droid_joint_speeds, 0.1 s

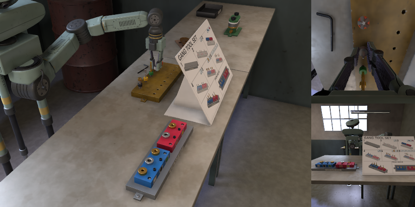R joints -96 105 85 75 76 99 -71, 552 496 56, 0 0 -100, 100 0 0, 18. Torso joints 570. Base. Camera 1118 -765 767, -34 75 -56, 91 41 -1

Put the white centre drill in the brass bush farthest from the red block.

[0.02, 0.06, -0.04, -0.06, -0.04, 0.06, 0.02, 1.00, 0.001, 0.000, 0.000, 0.00]
